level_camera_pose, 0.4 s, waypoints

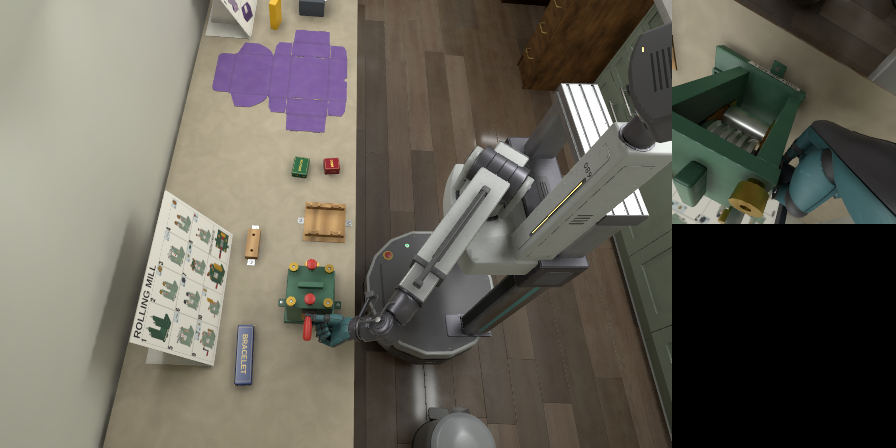R 6 1253 360, -98 0 22, -2 100 -6, 2, tips 14 33 121, 16 67 123, 7 32 70, -8 29 64, -17 31 56. Base. Camera 1370, 6 88 47, 100 -6 0
R502813340402500522498600494002t500500500i500500500m500500500r500500500l500500500 B500500500

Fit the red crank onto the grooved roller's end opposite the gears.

R502813341402496522495600494000t504508498i501488498r500500499l501500501
